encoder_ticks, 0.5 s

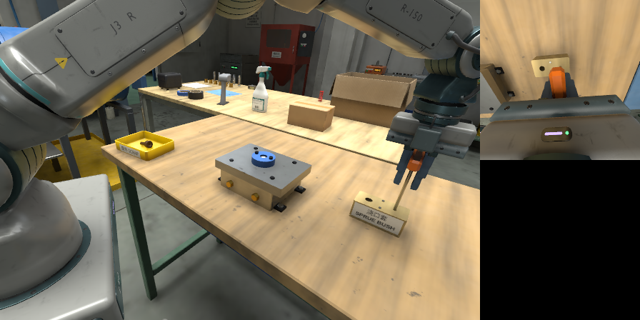R joints 6 51 -19 62 16 70 -46, 689 -172 116, 0 0 -100, 37 -93 0, 17. Torso joints 512. Base. Camera 215 -352 342, 43 78 -46, 88 -47 4
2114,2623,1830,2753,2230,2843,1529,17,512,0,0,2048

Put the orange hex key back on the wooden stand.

2105,2643,1813,2773,2253,2810,1514,0,512,0,0,2048
